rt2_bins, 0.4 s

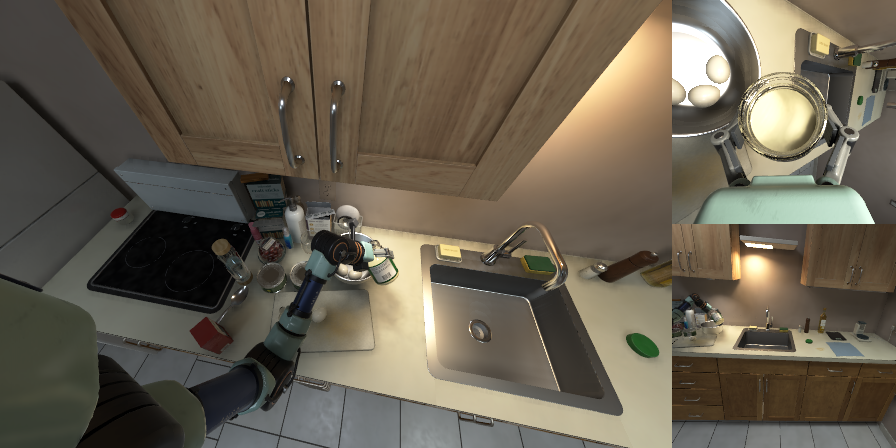R 262 441 193, 58 36 -73, 77 5 64, 83. Base. Camera 188 74 825, -10 60 -79, 99 16 0

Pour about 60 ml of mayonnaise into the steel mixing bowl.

0 122 142 133 93 82 138 101 128 128 128
